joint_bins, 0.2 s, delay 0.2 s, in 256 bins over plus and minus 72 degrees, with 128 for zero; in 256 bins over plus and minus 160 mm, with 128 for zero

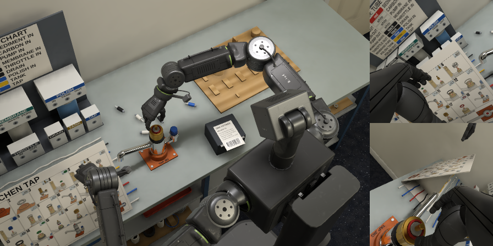R joints 102 12 -102 82 122 -50 -32, 493 111 214, 0 0 -100, -3 100 0, 29, tips 13 11 105, 12 68 106, 5 37 62, -8 34 55, -18 33 50. L joints -67 80 94 125 86 -81 25, 394 410 301, 0 0 -100, -100 0 0, 81, tips 13 10 103, 18 -89 104, 3 -90 105, -11 -90 102, -24 -88 86. Torso joints 701. Base. Camera -263 628 1597, 42 -36 -83, -65 -76 1

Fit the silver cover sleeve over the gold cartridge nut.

128 128 128 128 128 128 128 149 128 119 128 130 137 128 127 138 149 128 128 128 128 128 128 128 128 128 128 128 128 128 255 128 128 128 128 128 128 128 128 128 128 128 128 128 128 128 128 128 128 128
